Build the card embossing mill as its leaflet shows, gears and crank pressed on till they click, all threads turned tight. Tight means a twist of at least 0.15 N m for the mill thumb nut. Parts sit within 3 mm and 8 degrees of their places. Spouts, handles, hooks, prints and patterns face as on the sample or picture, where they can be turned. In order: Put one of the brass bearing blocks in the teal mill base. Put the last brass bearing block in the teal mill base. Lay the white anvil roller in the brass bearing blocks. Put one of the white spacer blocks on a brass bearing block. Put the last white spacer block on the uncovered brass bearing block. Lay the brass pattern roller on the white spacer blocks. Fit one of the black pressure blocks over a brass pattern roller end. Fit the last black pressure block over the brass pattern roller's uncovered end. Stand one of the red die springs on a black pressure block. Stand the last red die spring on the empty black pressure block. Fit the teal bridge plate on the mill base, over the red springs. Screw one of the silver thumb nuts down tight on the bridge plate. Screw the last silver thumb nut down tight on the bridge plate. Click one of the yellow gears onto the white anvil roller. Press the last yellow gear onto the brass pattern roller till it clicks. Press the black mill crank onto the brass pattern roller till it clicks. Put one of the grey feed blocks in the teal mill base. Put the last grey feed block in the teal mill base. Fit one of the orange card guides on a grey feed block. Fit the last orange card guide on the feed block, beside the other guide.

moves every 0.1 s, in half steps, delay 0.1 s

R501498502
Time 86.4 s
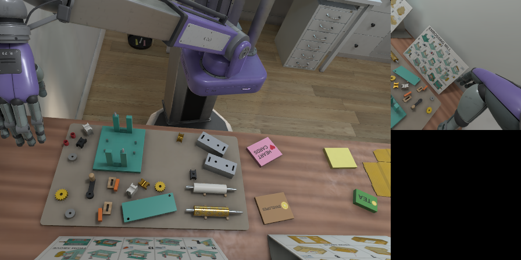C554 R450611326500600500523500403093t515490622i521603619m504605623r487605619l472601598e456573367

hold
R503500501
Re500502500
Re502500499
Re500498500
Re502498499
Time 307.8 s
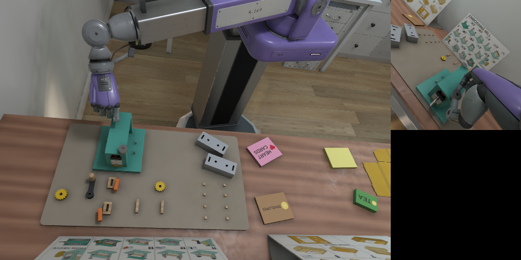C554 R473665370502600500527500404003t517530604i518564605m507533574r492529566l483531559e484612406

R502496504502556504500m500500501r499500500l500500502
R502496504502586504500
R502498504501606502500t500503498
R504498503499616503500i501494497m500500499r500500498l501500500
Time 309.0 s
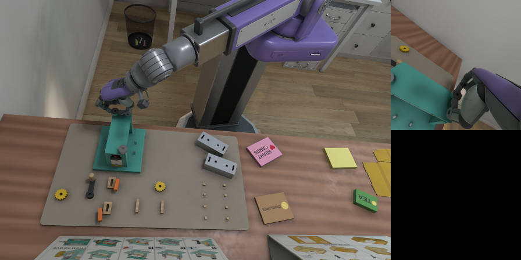C554 R474665372501600499404501529002t517531604i518564605m507533570r492529564l483531557e520611384

R501498497503622501500
R501498497503614501500
R501496497504600500500
R499496498504576498500
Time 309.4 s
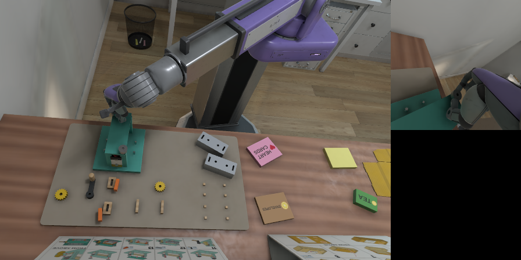C554 R474665371499600499454500589002t517531604i518564605m507533570r492529564l483531557e509612366

R499496498502542499500
hold
hold
R498496501501496497500t501505497i501493496
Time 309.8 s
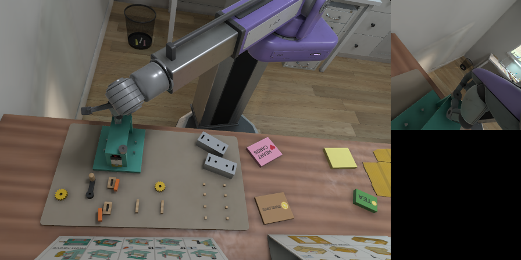C554 R474665371499600500471500596002t517531604i518564605m507533570r492529564l483531557e505612362

R498496501501490497500t501502499i501497499
R498496501500480500500t500499500i500501500r500500499l499500500
R498496501500468500500r500500499l499500500
R499498503500446500500t500499500i500501500r500500501l501500500
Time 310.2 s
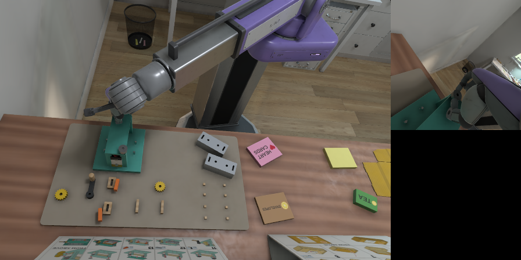C554 R474665371500600500459500591004t517530605i518565606m507533570r492529564l482531557e507612364

R499498503500424500500t500499500r500500501l501500500
R501498502500402500500t500497500i500502500
R502498504500386500500t499494500i499505500m500500504r500500503l500500502
R502498504500378500500t499494500m500502508l500500508
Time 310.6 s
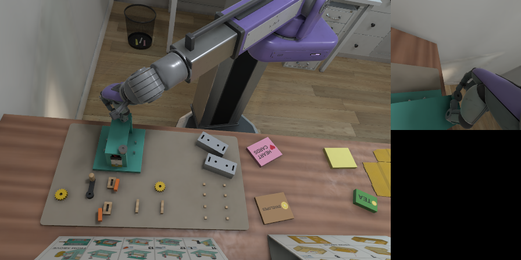C554 R474665371501600501417500556007t517528605i518566606m507533570r492529565l482531557e515611373

R499498503498378501500t500497499m500502509r500499507l500500506
R498498501497384499500t501501499m500503509r499499506l500501509
R498496501498388501500m500501505r499500506l500502505
R498496501496392502500m500501503l500502504
